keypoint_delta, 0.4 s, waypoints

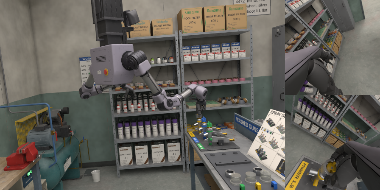R 412 422 1776, 0 100 0, 16 0 99, 37, tips 16 20 124, 23 74 125, 5 71 125, -12 43 56, -28 40 51. L -139 300 2147, 0 100 0, -76 0 -65, 96, tips 15 12 123, 26 -105 124, 5 -106 125, -16 -106 122, -40 -102 103. Base. Camera 583, -1 13 99, 100 8 0

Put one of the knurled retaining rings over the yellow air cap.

R500511500502500515497500485t502527492i499485497m500489497r500500500l500500500 L500500500 B500500500
